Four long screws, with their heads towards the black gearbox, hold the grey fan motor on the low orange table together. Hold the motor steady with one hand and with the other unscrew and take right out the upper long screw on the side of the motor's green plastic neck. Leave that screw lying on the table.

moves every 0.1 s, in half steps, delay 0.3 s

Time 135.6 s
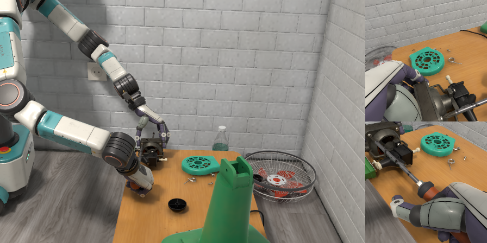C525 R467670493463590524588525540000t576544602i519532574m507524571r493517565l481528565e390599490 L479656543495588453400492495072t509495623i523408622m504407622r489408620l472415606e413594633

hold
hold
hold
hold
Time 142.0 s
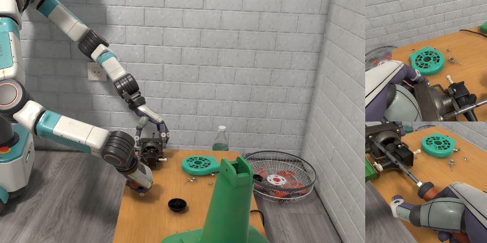C525 R467669494463590524588525540000t576544602i519532574m507524571r493517565l481527565e389600490 L479656543495588453400492496072t509495623i524408622m505408622r490408619l472415606e413594633

Ri502499498l499503499
Rl500503498
R502500504500500496500i500499497
R504500506499500488500i499499497l503500498
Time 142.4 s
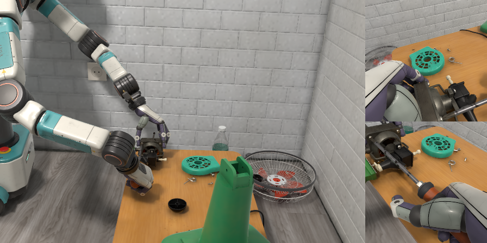C525 R467669494463590525588525540000t576544602i519532574m507524571r493517565l480528565e389600490 L479656543495588453400492496072t509495623i524408622m505407622r490408619l472415606e413594633

R506502506499498480500
R510502505499498474500i499501500l503498500
R512502505499500472500l504498500 Lt506453487i497534498m500517499r499509501
R512500505499500472500i499502501l504498500
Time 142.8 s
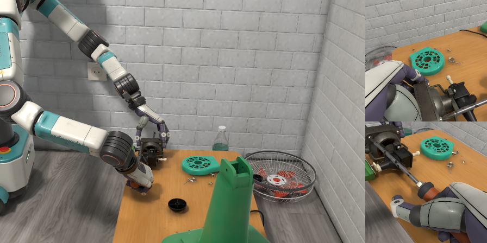C525 R468669495469592525590520540000t576544602i520531573m507524571r493517564l479530564e387600490 L479656543495588453400492496072t508495622i524408622m505407622r490408619l472415606e413594633

R512500505500500470500l504499499
R514500503498500468500l503501499
R512500503498500468500i499500499l501503498
R514496503500500468500
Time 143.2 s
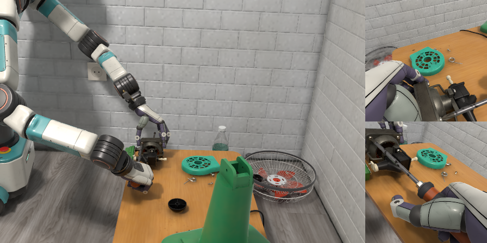C525 R471670495488596525591501540000t576544602i519532574m507524571r493517564l481527565e382603491 L479656544495588453400493496072t508495622i523409622m505407622r490408619l472415606e413594633

R510498503499500474500t500500499i501499500l501502500 Lt507453487r498508501
Rt502501497i501499500
Rt505501495
R500500502498500498500t506502494
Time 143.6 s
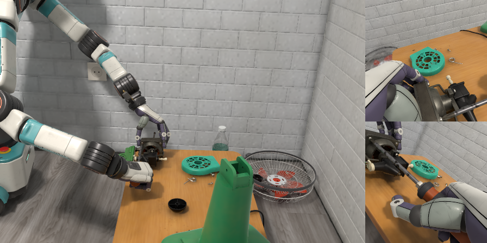C525 R475669495512596526589478540000t576544602i518532574m507524571r493517563l480529564e376608496 L479656544496588453400493496072t509495623i523409622m505407622r489408619l472415606e413594633

Rt505502495
Rt503502496
Rt496499503 Lr499507500
Rt493498506
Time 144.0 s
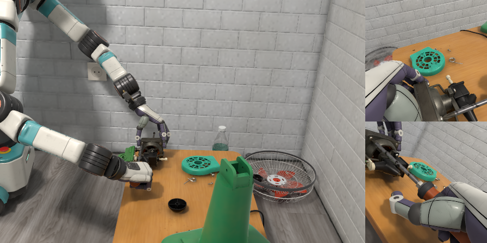C525 R475669495513596526588477541000t582546595i519531574m507524570r493517563l480529564e376609497 L479656544496588453400493496072t510495623i523408622m505408622r489408620l472415606e413594633

hold
Rt496498503
hold
Rt499500500
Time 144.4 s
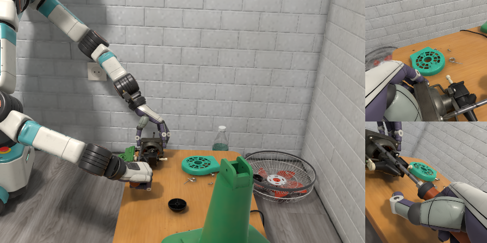C525 R475669495513596526588477541000t578545599i519531574m507524570r493517563l480529564e376609497 L479656544496588453400493496072t510495623i523408622m505408622r489408619l472415606e413594633

Rt501501498
Rt503502496
Rt505502495 Li497533499r499508501
Rt504502495
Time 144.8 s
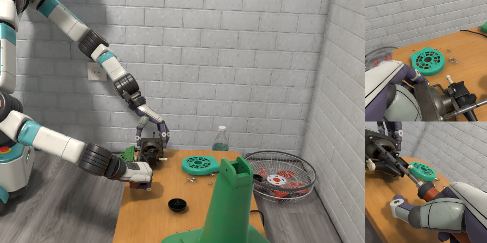C525 R475669495513596526588477541000t575544600i519531574m507524570r493517563l480529564e376609497 L479656544496588453400493496072t510495623i523408622m505408622r489408619l472415606e413594633

Rt498499501
Rt495498504
hold
hold
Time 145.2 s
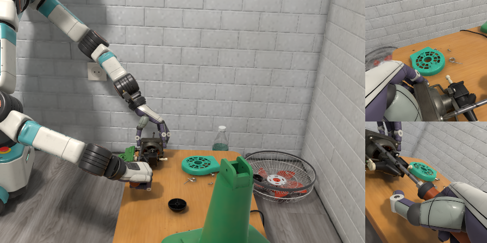C525 R475669495513596526588477541000t579547595i519531574m507524570r493517563l480529564e376609497 L479656544496588453400493496073t510495623i522407622m504408622r489408620l472415606e413594633

Rt499500501
hold
hold
hold
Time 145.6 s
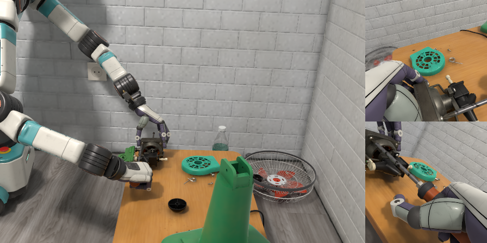C525 R475669495513596526588477541000t575545599i519531574m507524570r493517563l480529564e376609497 L479656544496588453400493496073t510495623i522407622m504408622r489408620l472415606e413594633

hold
Rt508481500
Rt502497501
Rt492517498
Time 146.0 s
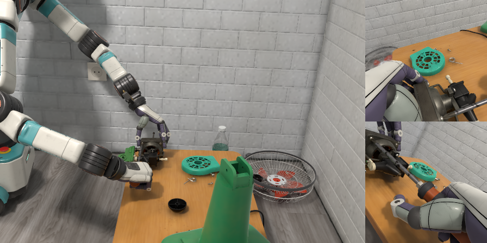C525 R475669495513596526588477541000t574545600i519531574m507524570r493517563l480529564e376609497 L479656544496588453400493496073t510495623i522407622m504408622r489408620l472415606e413594634

Rt482535493
Rt483530492
Rt480528488
Rt479523488 Lt503453487r500507500
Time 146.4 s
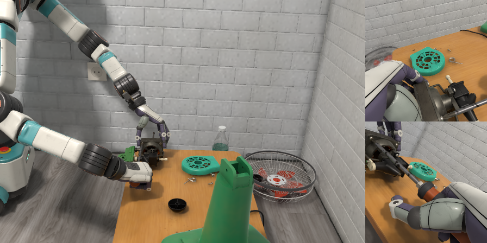C525 R475669495513596526588477541000t570554599i519531574m507524570r493517563l480529564e376609497 L479656544496588453400493496073t510495623i522407622m504408622r489408620l472415606e413594634

Rt482517489
Rt490508494l502500500
Rt498497500
Rt503488505i500500499l503499499
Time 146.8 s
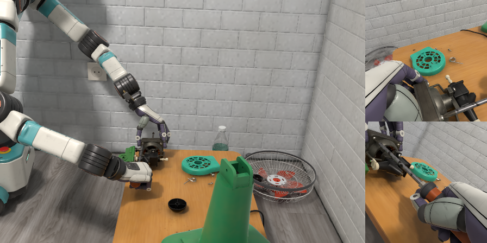C525 R475670495513596525588477542000t551577591i519531574m507524570r492517564l480529565e376609497 L479656544496588453400493495073t511495623i521407622m504407622r489409620l472415606e413594633

hold
Rt499500497l503501499
Rt497503496
Rt496504494i499500498l502502498 Lt502453487i499535499r499507501
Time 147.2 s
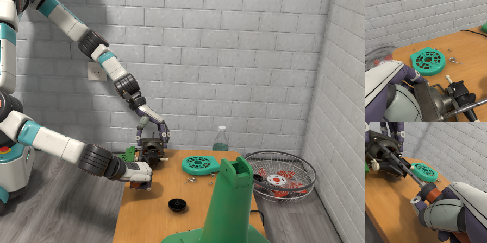C525 R475669495514596525588476542000t550571593i519531574m507524571r492517564l480528565e376609497 L479656544496588453400492495073t511495623i521407622m504407622r489409619l472415606e413594633

R502502504500498500500t497503496l502501497
R502502508502494500500t497502495i499500497
R501502510t498501495l503499497
R501502510498500500500
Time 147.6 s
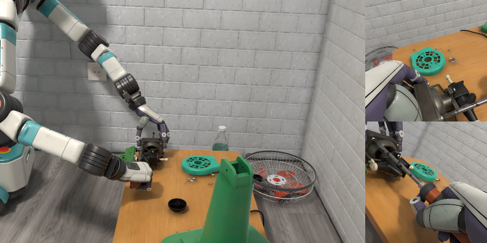C525 R475669495513596526588477542000t548572589i519532574m507524571r492517565l480529565e376609497 L479656544496588453400493495073t510495623i522407622m504407622r489408619l472415606e413594633

R504500508498502492500t499500496i500499498l503498498
R506498506499502482500
R510498507497502476500
R512496507497502474500
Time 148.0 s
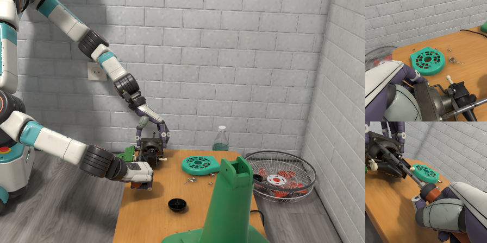C525 R475670496514595527586475544000t545573584i519532573m507524571r492517564l480528564e377609497 L479656544495588453400492496073t508495622i522407622m505407622r489408620l472415606e413594634

R510496507499500472500
R510496505499500472500
R512494505500502470500t506504505i500501502l501503501
R512492505498502468500t504504507i500502502l501505501
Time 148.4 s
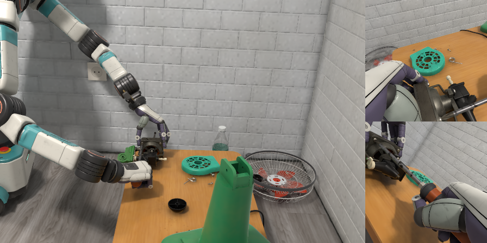C525 R478669496530591527581460544000t545572582i519531573m507524571r492516564l480527564e376612501 L479656544495588453400492496073t507495622i522407622m505407622r489407620l472415606e413594634

R510492505500502468500t502504507l500505501 Lt507454487r498507501
R510492505499502472500i501502500l502501500
R508496504499504482500t495503496i501501499l502499500
R504498504t498499497i500500497
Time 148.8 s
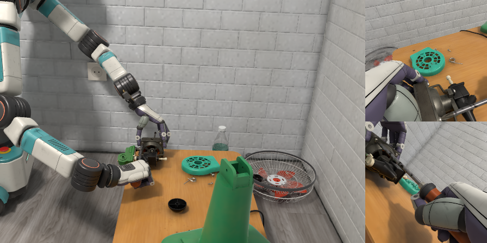C525 R481667496550582528569443544000t550574589i519532575m507524571r493517565l480530564e376615507 L479656544496588453400493496072t507495622i523408622m505407622r489407620l472415606e413594634

hold
hold
Rt501501497i499498499l502499499 Lt508454487m499517499
Rt498501496i499497498
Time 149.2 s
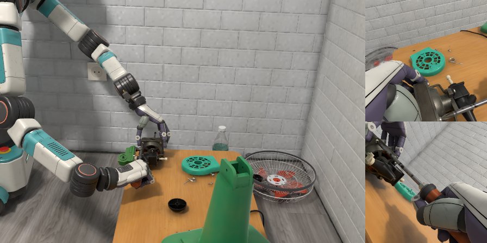C525 R482666496558577528563436544000t549574588i520533574m507524571r493516565l480529565e378617510 L479656544496588453400493496072t508495622i523407622m505407622r489407620l472415606e413594634

Rt499499497
Rt500498498i499498497
Rt500498498i499499497l503500499
Rt492508490i499500497m498506503r500506504
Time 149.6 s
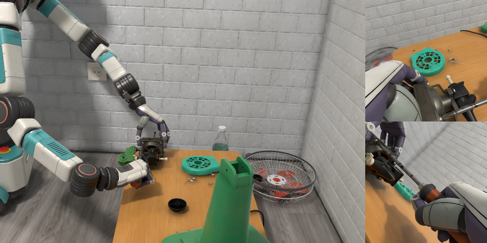C525 R482666496558577528563436544000t549573586i519530574m507524571r493516565l480528564e378617510 L479656544496588453400493496073t509495623i522407622m504407622r488407620l472415606e413594634

Ri500502498l503501499
Ri500504499m499504503r500506504
Ri501504499r499506503l501501499
Rt495506494i501504500r499505500
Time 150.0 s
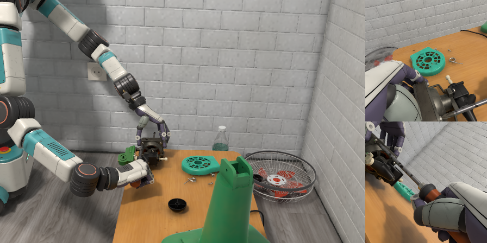C525 R482666496558577528563436544000t547573583i518530573m506527572r493520567l481528564e378617510 L479656544496588453400493496073t509495623i522407622m504407622r488408620l472415606e413594634

Ri502501500r499502499l500501500
Rt495505494i501498500l500501500
Rt495505494i501495499
hold
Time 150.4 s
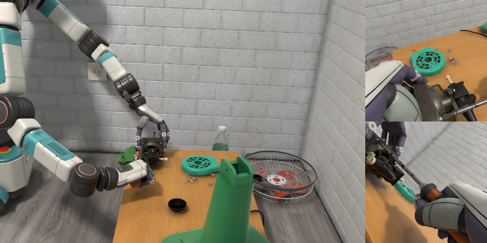C525 R482666496558577527563436544000t545575582i519535574m506529574r492527569l480529564e378617510 L479656544496588453400493496073t509495623i522407622m504407622r488408620l472415606e413594634

hold
hold
hold
hold
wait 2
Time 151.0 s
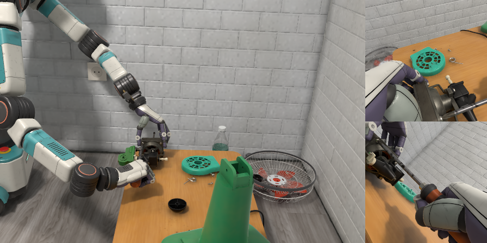C525 R482666496558577527563436545000t544575582i521530573m506529574r492526569l479529565e378617510 L479656544496588453400493496073t509495623i522407622m503407622r488408620l472415606e413594634

Lm501517500r500505500
hold
hold
Lr499506500
hold
hold
Lr499508501
hold
hold
hold
Lt506453487r499506500
hold
hold
hold
Lr499508501
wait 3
Lm501517499r499506500
R504498504500504498500
R506496504501502490500
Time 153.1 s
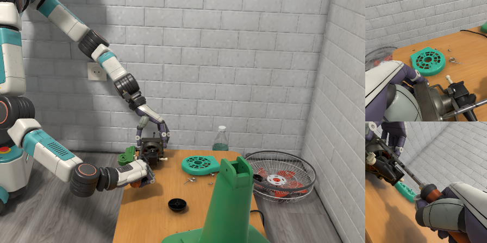C525 R482666496558577527563436545000t544575582i521530573m506529574r492526569l479529565e378617510 L479656544496588453400493496073t509495623i523407622m504407623r489408620l472415606e413594634

R508492506501502480500
R508490506501504474500 Lr499508501
R508490506503504474500
R510490505503504472500
R510488505501504472500t500506492i498503501l504499499
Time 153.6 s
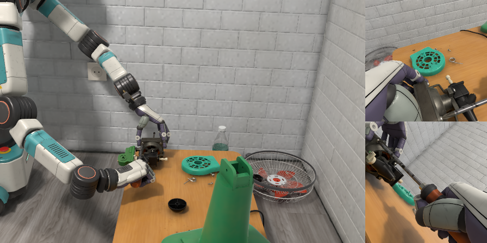C525 R483665496564572527558432545000t544575582i521530573m506529574r492526569l479529565e380617512 L479656544496588453400493496073t509495623i523407622m504407623r489408619l472415606e413594634

R508488504502504470500i496504501l505499497
R508488504502504470500t499506492i497505501r500500499l506499495 Lr499507500
R506492504503502482500t498506492i498504500l505499494
Ri500501499l503500493
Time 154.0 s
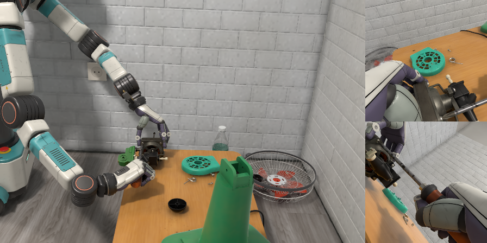C525 R485663497577558528543421545000t545575581i520530573m506529574r492526569l480529566e385617514 L479656544496588453400493496073t509495623i523407622m505407623r489408620l472415606e413594634

R500496506504502498500i501498499l501501493
R500498506
Lt507453487r499508501
Rt499507490i502497500l501501499
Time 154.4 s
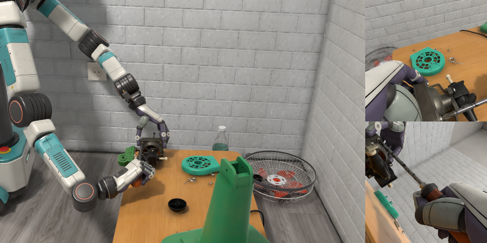C525 R486661496584547527532417545000t548576580i517535574m505529574r492526569l482527565e390616514 L479656544496588453400493496073t509495623i523408622m505407623r489408619l472415606e413594634

Ri503496500l500501499
Ri503495499r499501500l500502498
Rt497507490i500499500 Lt509452487m499516499r499506500
Ri499501500l501501498
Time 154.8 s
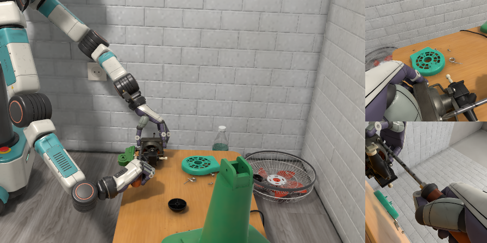C525 R486661496584547527532416545000t550576579i519532574m506529574r492526568l481528565e390616514 L479656544496588453400493496073t509495623i523408622m505407623r489408620l472415606e413594634

Rt496507490i498503500l502499498
Rt495506492r500499500l499498501
Rt495507492 Lr499507500
Rt495508490
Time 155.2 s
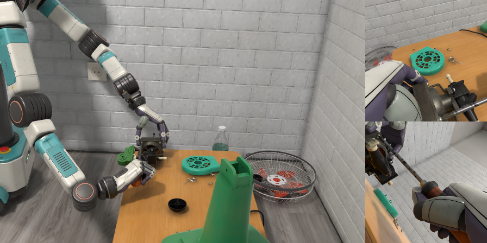C525 R486661496585546525532417545000t552577577i520529573m506529574r491527569l480530564e390616514 L478656544495588453400492496073t509495623i522408622m504408623r489408619l472415606e413594634

Rt495509488
Lr499508500
Rt490508490
Rt490507493
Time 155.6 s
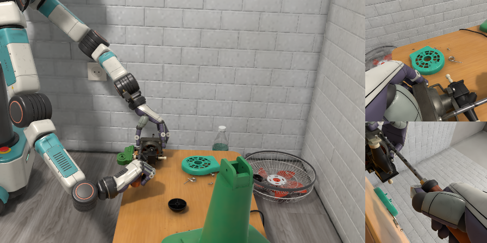C525 R486661496585546524532417546000t557576576i519532573m506529574r491526569l479528564e390616515 L478656544494588453400491496073t510496623i522408622m504408623r488409619l472415606e413594634

hold
hold
hold
Lt506451487
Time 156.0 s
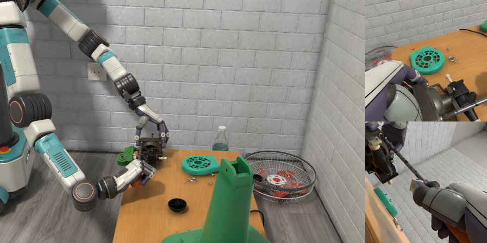C525 R486661496585546524532417546000t559578573i519532573m506529574r491526569l479528564e390616515 L478656544494588453400492496073t511496623i522408622m503408623r488410619l472415606e413594634

hold
hold
hold
hold
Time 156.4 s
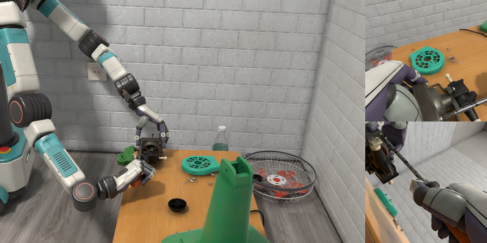C525 R486661496585546524532417546000t559578573i519532573m506529574r491526569l479528564e390616515 L478656544494588453400492496073t511496623i522408622m503408623r488410619l472415606e413594634

hold
hold
Lt505451487m501515499r500508500
R498494506508498502500
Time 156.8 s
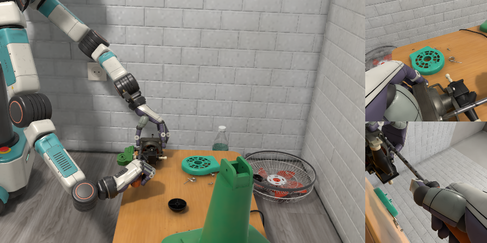C525 R486661496585546524532417546000t559578573i519532573m506529574r491526569l479528564e390616515 L478656544494588453400492496073t510496623i522408622m503408623r488410619l472415606e413594634

R498496504506498502500
R496496504504498502500
R498496502504498502500
hold
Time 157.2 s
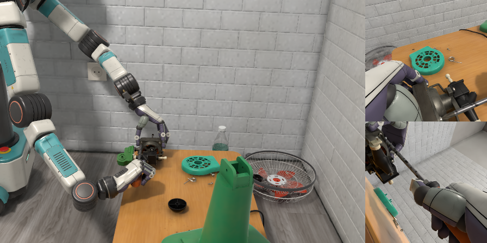C525 R486661496585546524532417546000t558578572i519532573m506529574r491526569l479528564e389616515 L478656544494588453400492496073t510496623i522409622m504408623r489410619l472415606e413594634

hold
hold
hold
hold
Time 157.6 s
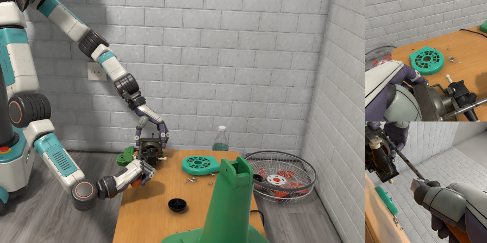C525 R486661496585547522532418548000t559579572i519532573m506529574r491526569l479528564e389616515 L478656544495588453400492496073t510496623i522409622m504408623r489410619l472415606e413594634

hold
hold
hold
hold
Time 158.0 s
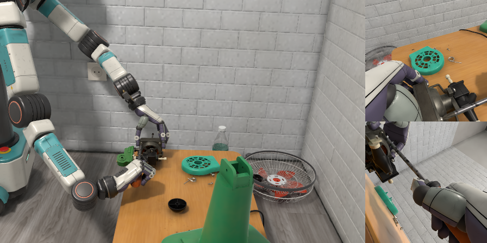C525 R486661496585547522533418548000t560579573i519532573m506529574r491526569l479528564e389617515 L478656543495588453400492496073t510496623i522409622m504408623r489410619l472415606e413594634

hold
hold
hold
hold
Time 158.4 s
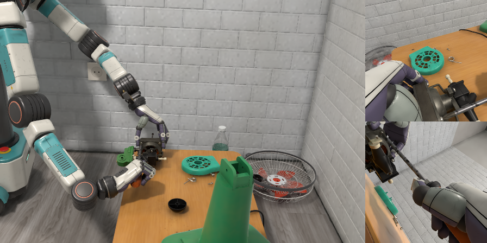C525 R486661496585547522533418548000t560579573i519532573m506529574r491526569l479528564e389617515 L478656543495588453400492496073t510496623i522409622m504408623r489410619l472415606e413594634

hold
Rt488506493
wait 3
Lt504451487i499532499
hold
hold
